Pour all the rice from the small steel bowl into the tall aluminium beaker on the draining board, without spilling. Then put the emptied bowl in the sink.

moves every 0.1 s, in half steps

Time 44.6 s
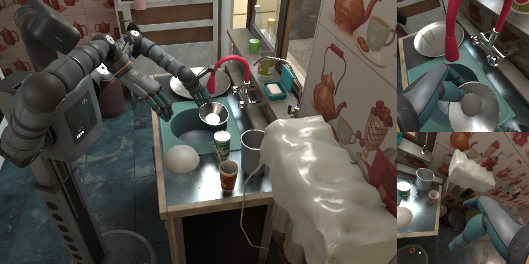C540 R461643444500600500595500470096t515488623i521606624m504606625r487607622l472604602e420589385 L506714545544586475502471404000t515458624i520447626m504448624r489456620l473451610e428639557

L443576545472496503500
L452580538478496503500
L465586527484498502500
L476594515490500501500
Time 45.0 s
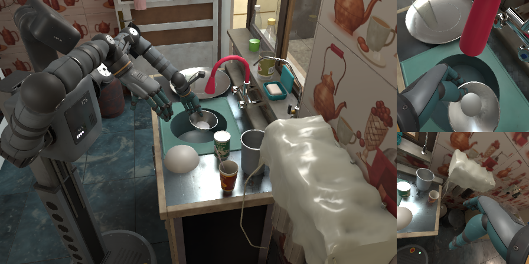C540 R461643444500600500595500470096t515488623i521606624m504606625r487607622l472604602e420590385 L495732554543582462505456411000t515458624i520447626m504448624r489456620l473451610e427637558

L485600506494500501500
L492604501
L498604498
L498598496e544574468
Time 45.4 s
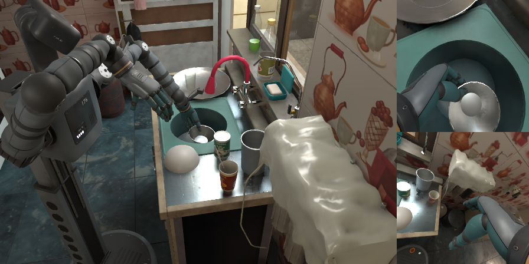C540 R461643444500600500595500470096t515488623i521606624m504606625r487607622l472604602e420590385 L494755555543581459505453412000t515458624i520447626m504448624r489456620l473451610e435651554

L498584498e534568467
L502566498i499525487m501510495e517564472
L494552499
L494532499
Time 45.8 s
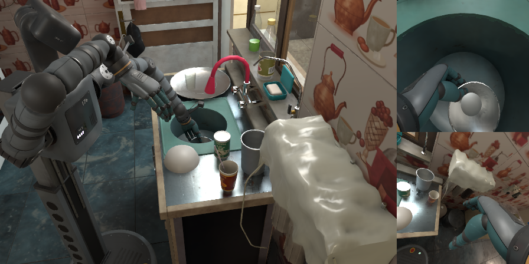C540 R461643444500600500595500470096t515488623i521606624m504606625r487607622l472604602e420590385 L494771555543581459505453412000t515458624i520447626m504448625r489456620l473451610e440665548

L498516498
L498506496
L496500499e496508499
hold
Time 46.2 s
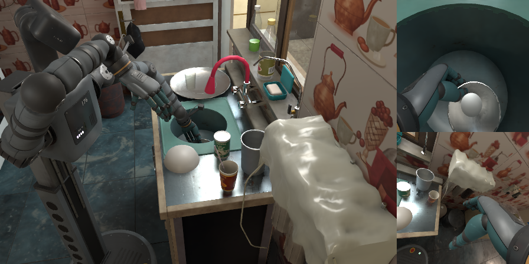C540 R461643444500600500595500470096t515488623i521606624m504606625r487607622l472604602e420589385 L494774555543581460505453412000t515458624i520447626m504448624r489456620l473451610e440668547

hold
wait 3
L498498496
L497498494
hold
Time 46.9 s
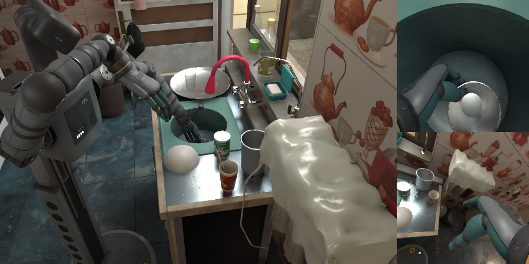C540 R461643444500600500595500470096t515488623i521606624m504606625r487607622l472604602e420589385 L494774555543581460505453412000t515458624i520447626m504448624r489456620l473451610e440668547

hold
hold
Lt500482492i499513495m501505498r500501499
Lt500499500i500501500m500501500r500501500
Lt500501500i500499500m500499500r500499500l500499500
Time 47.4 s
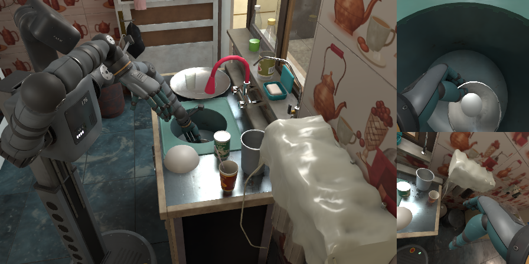C540 R461643444500600500595500470096t515488623i521606624m504606625r487607622l472604602e420589385 L494774554543581460505453412000t515459624i520446626m504448625r489455620l473451610e440668547

Lt500501500i500499500m500498500r500498500l500498500
Lt500501499i500498499m500498499r500497500l500497500
Lt500502499i500497499m500497499r500497500l500496500
Lt500508499i500491499m500492500r500492500l500490500
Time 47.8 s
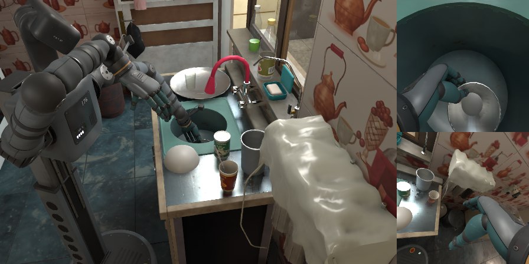C540 R461643444500600500595500470096t515488623i521606624m504606625r487607622l472604602e420589385 L494774554543581460505453412001t515461624i520444625m504445624r489452620l473448609e440668547

Lt500509501i501491500m500490501r500487501l500487500
Li501494500m500493501r499488501
Lr499491501l500493500
L496496500r499495501
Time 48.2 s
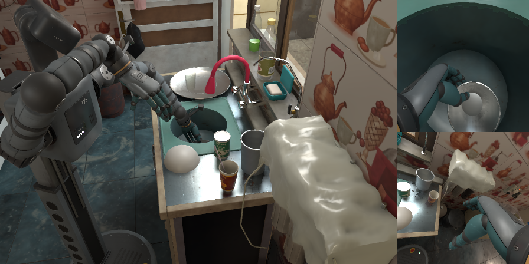C540 R461643444500600500595500470096t515488623i521606624m504606625r487607622l472604602e420589385 L494774554543581460505453412019t515470625i521436625m504436625r488438621l473436609e440668547

L496492502
L499482506
L500470512
L498452514500500500500t500505500i500496500m500495500r500495500l500495500
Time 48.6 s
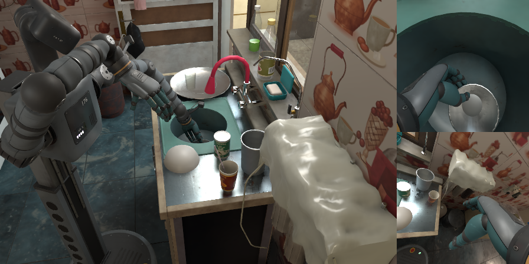C540 R461643444500600500595500470096t515488623i521606624m504606625r487607622l472604602e420589385 L494771556543581460505453412019t515470625i521436625m504436625r487436622l473434610e439665548

L497436510t500511500i500490500m500490500r500489500l500490500
L493422505t500512500i500488500m500488500r500489500l500488500
L487408496r500492500
L481400490
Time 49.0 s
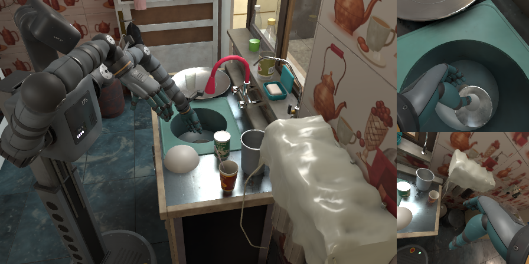C540 R461643444500600500595500470096t515488623i521606624m504606625r487607622l472604602e420589385 L493754558543581460506453412042t515482625i521424625m504424625r487424622l473422610e434650554

L476398487
L474404485
L474412485
L478428487
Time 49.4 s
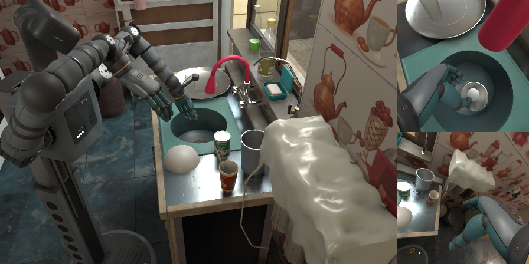C540 R461643444500600500595500470096t515488623i521606624m504606625r487607622l472604602e420589385 L488733555543581460506453412045t515483625i521423625m504423625r487423622l473421610e425633558

L485450492
L493472495e482490502
Le494498501
L498498498
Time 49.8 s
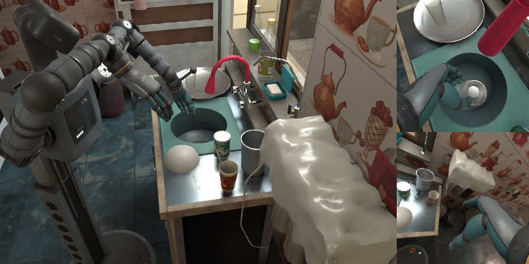C540 R461643444500600500595500470096t515488623i521606624m504606625r487607622l472604602e420589385 L487726554543581460505453412045t515483625i521423625m504423625r487423622l473421610e421628558

L496500499
hold
hold
hold
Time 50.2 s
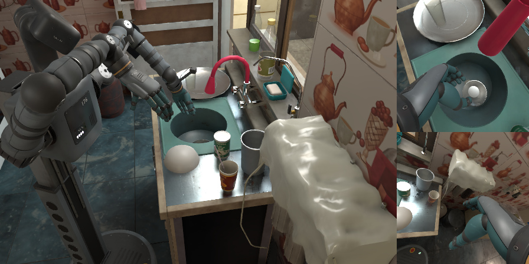C540 R461643444500600500595500470096t515488623i521606624m504606625r487607622l472604602e420590385 L487726554543581459505453412045t515483625i521423625m504423625r487423622l473421610e421628558

hold
hold
hold
hold
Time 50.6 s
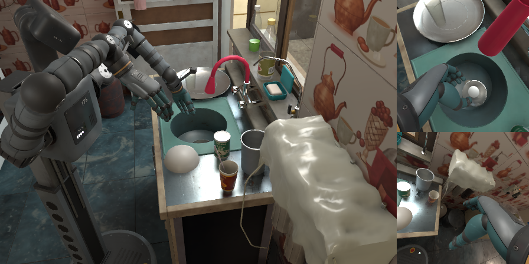C540 R461643444500600500595500470096t515488623i521606624m504606625r487607622l472604602e420590385 L487726554543581459505453412045t515483625i521423625m504423625r487423622l473421610e421628558

done
